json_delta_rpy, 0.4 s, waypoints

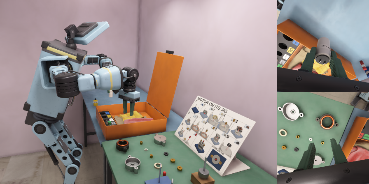R 424 -454 245, 0 -1 -100, -64 77 0, 36. L 353 146 189, 15 -19 -97, 79 61 0, 32. Base. Camera 291 -1415 642, 18 94 -28, 98 -17 5

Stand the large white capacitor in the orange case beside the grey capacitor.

{"right": {"position": {"x": 0.1, "y": 0.0, "z": 0.7}, "rotation": {"roll": 0.1, "pitch": -0.1, "yaw": 0.0}}, "left": {"position": {"x": -21.7, "y": -151.7, "z": -9.1}, "rotation": {"roll": 0.1, "pitch": -0.1, "yaw": -17.7}, "grip": 0.00}}
